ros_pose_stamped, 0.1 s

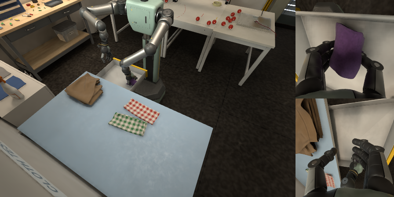R 493 -188 953, 21 -1 -98, -98 -1 -21, 40, tips 0 -29 145, 23 28 146, 0 28 147, -23 28 147. L 423 40 711, -32 -1 -95, 95 -1 -32, 38, tips 0 31 144, 23 -24 145, 0 -25 146, -23 -24 146. Base. Camera 1284 708 1824, -53 -29 -80, -48 88 0
right_pose: {position: {x: 0.4931, y: -0.1883, z: 0.9530}, orientation: {x: -0.708, y: 0.698, z: -0.078, w: 0.073}}
right_gripper: {position: 0.0397}
right_thumb: {thumb_x: 0.0000, thumb_y: -0.0295, thumb_z: 0.1454}
right_index: {index_x: 0.0230, index_y: 0.0276, index_z: 0.1464}
right_middle: {middle_x: 0.0000, middle_y: 0.0280, middle_z: 0.1469}
right_ring: {ring_x: -0.0230, ring_y: 0.0277, ring_z: 0.1465}
left_pose: {position: {x: 0.4230, y: 0.0398, z: 0.7110}, orientation: {x: -0.702, y: -0.694, z: 0.116, w: 0.111}}
left_gripper: {position: 0.0378}
left_thumb: {thumb_x: 0.0000, thumb_y: 0.0308, thumb_z: 0.1436}
left_index: {index_x: 0.0230, index_y: -0.0241, index_z: 0.1454}
left_middle: {middle_x: 0.0000, middle_y: -0.0248, middle_z: 0.1455}
left_ring: {ring_x: -0.0230, ring_y: -0.0241, ring_z: 0.1455}
base: {forward: 0.0000, left: 0.0000, turn_left: 0.000}

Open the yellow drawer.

right_gripper: {position: 0.0396}
right_thumb: {thumb_x: 0.0000, thumb_y: -0.0288, thumb_z: 0.1454}
right_index: {index_x: 0.0230, index_y: 0.0273, index_z: 0.1464}
right_middle: {middle_x: 0.0000, middle_y: 0.0272, middle_z: 0.1468}
right_ring: {ring_x: -0.0230, ring_y: 0.0270, ring_z: 0.1464}
left_pose: {position: {x: 0.4269, y: 0.0400, z: 0.7122}, orientation: {x: -0.696, y: -0.690, z: 0.141, w: 0.140}}
left_gripper: {position: 0.0352}
left_thumb: {thumb_x: 0.0000, thumb_y: 0.0304, thumb_z: 0.1443}
left_index: {index_x: 0.0230, index_y: -0.0218, index_z: 0.1454}
left_middle: {middle_x: 0.0000, middle_y: -0.0224, middle_z: 0.1455}
left_ring: {ring_x: -0.0230, ring_y: -0.0211, ring_z: 0.1459}
